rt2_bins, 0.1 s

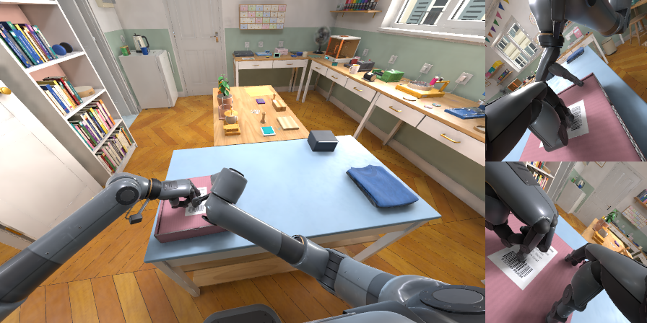R 496 18 77, 5 2 -100, 98 17 5, 96, tips 17 -13 122, 29 104 124, 6 107 125, -18 107 121. L 475 113 76, 7 -26 -96, -27 92 -27, 0, tips 24 -44 81, 24 -48 124, 6 -44 75, -13 -40 67. Base. Head -9 43. Camera 131 -12 580, 72 -11 -68, -15 -99 0

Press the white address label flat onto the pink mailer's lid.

0 128 128 128 128 128 128 0 128 128 128 128 128 128 128 128 128 128 128 128 129 128 128 128 128 128 255 128 128 128 128 128 128 128 128 128 128 128 128 128 128 128 128 128
